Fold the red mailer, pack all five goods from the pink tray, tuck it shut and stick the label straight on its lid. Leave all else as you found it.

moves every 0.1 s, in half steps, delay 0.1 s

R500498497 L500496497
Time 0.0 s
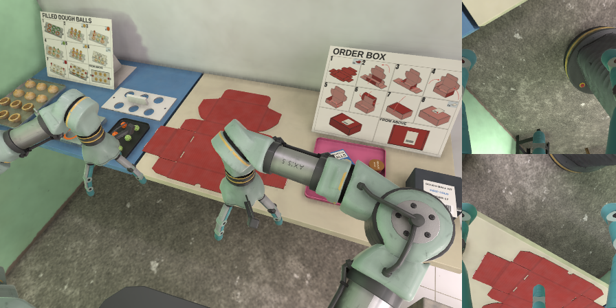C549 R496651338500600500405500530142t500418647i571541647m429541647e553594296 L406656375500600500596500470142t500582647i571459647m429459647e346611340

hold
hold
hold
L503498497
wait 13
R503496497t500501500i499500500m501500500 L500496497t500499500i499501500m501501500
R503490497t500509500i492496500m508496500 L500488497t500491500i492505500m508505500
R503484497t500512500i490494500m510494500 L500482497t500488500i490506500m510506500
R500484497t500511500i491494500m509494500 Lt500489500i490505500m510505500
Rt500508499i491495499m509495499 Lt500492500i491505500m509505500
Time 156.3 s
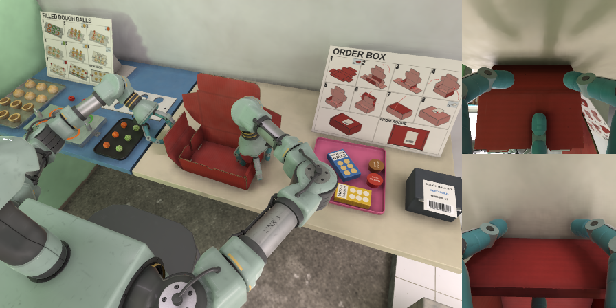C549 R506690403509600497421505439079t500452647i541524646m460523646e535635343 L434676434566570471503535593061t500538640i534480641m466481641e344648405

L574486470501500504500
Rm473506501 L571498470503500509500
L568508470504500510500
L560514476507500516500
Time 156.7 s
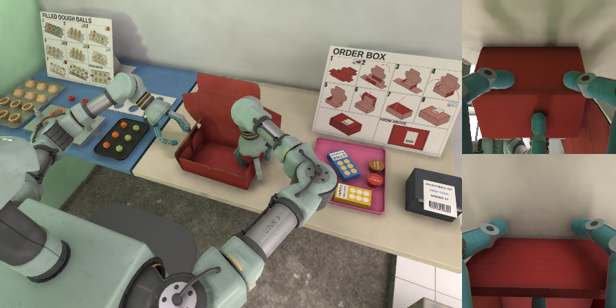C549 R506690403509600497421505439079t500452647i541524646m460523646e534635343 L446675428563572472502534594061t500538640i534480641m466481640e352647407

L548518481510500519500
L530512488507500516500
L516506493
L504504499
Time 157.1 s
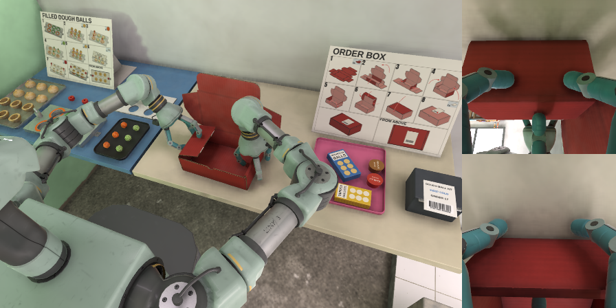C549 R506690403509600497421505439079t500452647i541524646m460523646e534635343 L452677426557579475499530595061t500538640i534481641m467481640e358645408

Lm499499501
Li499499500
L503504500501500501500t500498498i495501495m503502495
L504504499504500510500t500495494i495502494m504502494
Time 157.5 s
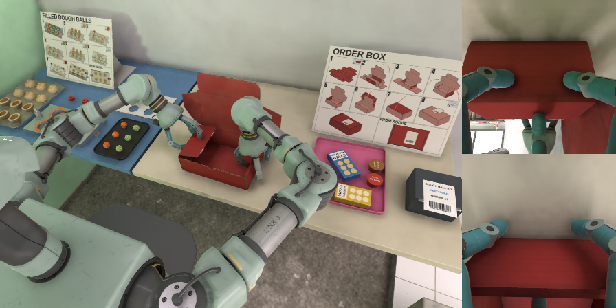C549 R506690403509600497421505439079t500452647i541524646m460523646e535635343 L452677426556579475499530595061t500538640i534481640m466481640e358645408

L506506497508500520500i495502494m505503494
L506506497511500526500i495502495m506504495
L504508499514500529500i495502497m507504497
L504508499514500529500i495502498
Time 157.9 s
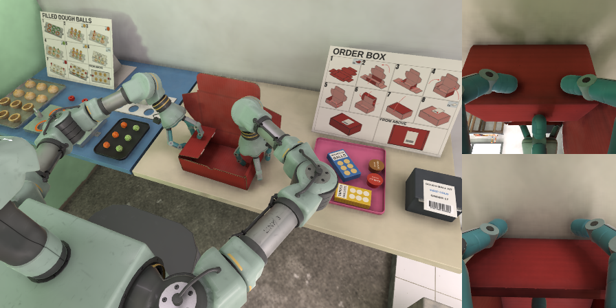C549 R506690403509600497421505439079t500452647i541524646m460523646e535635343 L453678426546587480496524597052t500534635i529484633m470483633e363640410

L504510499512500530500t500498498i495502499m507503499
L504510499511500529500t500496498m502500500
L506510500511500529500t500495499i495502500
L504510499511500526500t500496499
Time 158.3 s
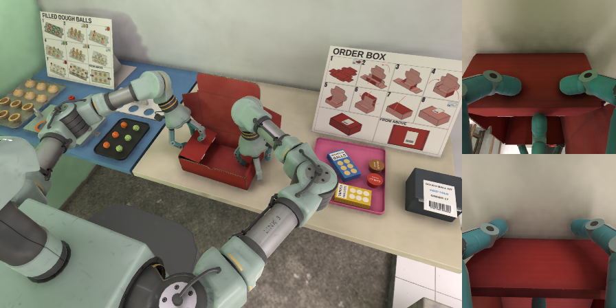C549 R506690403509600497421505439079t500452647i541524646m460523646e535635343 L453680426529595488492515599045t500531633i525487633m473484633e369634411

L504510499511500526500i495502500
L504512499509500524500t500497500i495502500
L504512499509500524500i495502500
L504514499511500526500t500496500i494501500
